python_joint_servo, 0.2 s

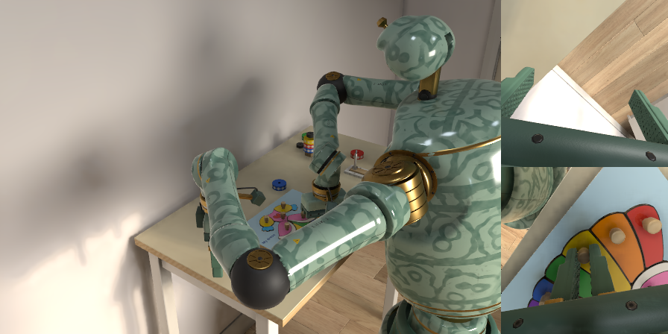R joints 106 -1 -107 115 -121 85 -43, 323 62 32, -1 5 -100, 70 72 2, 13. L joints 85 73 -65 122 130 -122 -63, 442 343 126, 0 1 -100, -47 88 1, 110. Torso joints 197. Base. Camera -79 1041 826, 46 -74 -49, -85 -52 -3
right.servo_j([1.853, -0.019, -1.861, 2.010, -2.121, 1.487, -0.758])
right.gripper.move(0.013)
left.servo_j([1.490, 1.271, -1.138, 2.125, 2.267, -2.126, -1.095])
left.gripper.move(0.110)
torso.move(0.197)
base.move(0.000, 0.000, 0.000)

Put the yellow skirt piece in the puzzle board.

right.servo_j([1.854, -0.019, -1.860, 2.008, -2.118, 1.488, -0.761])
right.gripper.move(0.025)
base.move(0.000, 0.000, 0.001)
